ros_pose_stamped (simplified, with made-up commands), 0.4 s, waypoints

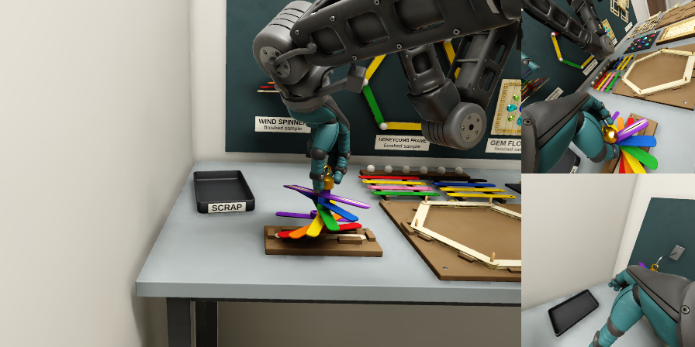R 465 -157 267, 29 26 -92, 67 -74 0, 96, tips 15 -12 123, 21 106 124, 4 106 125, -13 107 122. L 452 76 112, -1 0 -100, 54 84 0, 35, tips 15 -22 124, 24 -71 125, 7 -72 125, -10 -40 66. Camera 570 639 300, -3 -95 -31, -100 2 3
right_pose: {position: {x: 0.4652, y: -0.1573, z: 0.2674}, orientation: {x: -0.914, y: -0.353, z: -0.185, w: 0.071}}
right_gripper: {position: 0.0960}
right_thumb: {thumb_x: 0.0149, thumb_y: -0.0120, thumb_z: 0.1231}
right_index: {index_x: 0.0211, index_y: 0.1056, index_z: 0.1242}
right_middle: {middle_x: 0.0039, middle_y: 0.1063, middle_z: 0.1253}
right_ring: {ring_x: -0.0126, ring_y: 0.1067, ring_z: 0.1216}
left_pose: {position: {x: 0.4522, y: 0.0756, z: 0.1118}, orientation: {x: -0.282, y: -0.959, z: 0.000, w: 0.004}}
left_gripper: {position: 0.0352}
left_thumb: {thumb_x: 0.0147, thumb_y: -0.0216, thumb_z: 0.1240}
left_index: {index_x: 0.0242, index_y: -0.0715, index_z: 0.1247}
left_middle: {middle_x: 0.0066, middle_y: -0.0721, middle_z: 0.1250}
left_ring: {ring_x: -0.0101, ring_y: -0.0404, ring_z: 0.0658}

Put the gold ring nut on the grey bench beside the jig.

right_pose: {position: {x: 0.4655, y: -0.1575, z: 0.2678}, orientation: {x: -0.914, y: -0.353, z: -0.186, w: 0.072}}
left_pose: {position: {x: 0.4535, y: 0.0744, z: 0.1125}, orientation: {x: -0.660, y: -0.751, z: 0.002, w: 0.004}}
left_gripper: {position: 0.0354}
left_thumb: {thumb_x: 0.0148, thumb_y: -0.0215, thumb_z: 0.1240}
left_index: {index_x: 0.0242, index_y: -0.0723, index_z: 0.1247}
left_middle: {middle_x: 0.0066, middle_y: -0.0725, middle_z: 0.1250}
left_ring: {ring_x: -0.0101, ring_y: -0.0403, ring_z: 0.0650}
